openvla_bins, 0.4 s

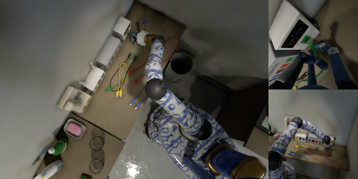R -4 -341 1359, -55 -34 76, 73 25 64, 20, tips 0 28 102, 13 6 147, -12 -2 145. Base. Camera 1360, -1 -11 -99

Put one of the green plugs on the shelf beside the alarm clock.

118 124 128 135 123 120 10 128 128 128 128 128 128 128 128 128 128 128 128
